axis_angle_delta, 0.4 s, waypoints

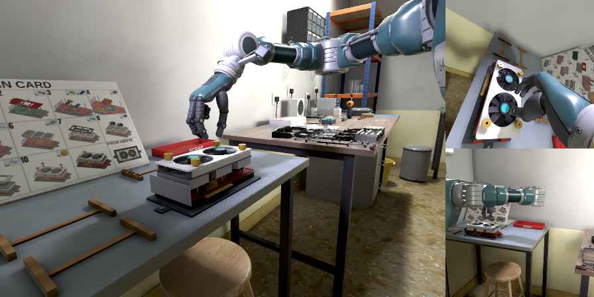R 500 -64 127, -1 1 -100, 47 88 0, 27, tips 15 26 124, 24 68 126, 7 68 125, -10 40 66, -21 39 59. Base. Camera 206 418 213, 47 -86 -22, -88 -48 -3

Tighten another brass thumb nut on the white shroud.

position: 1.2 -4.1 -1.0; rotation: 0.00 -0.02 1.00 18.2; gripper: 2.8; thumb: 0.0 0.0 0.0; index: 0.0 0.0 0.0; middle: 0.0 0.0 0.1; ring: 0.0 0.0 0.0; little: 0.1 0.1 0.0
base: 0.0 0.0 0.0
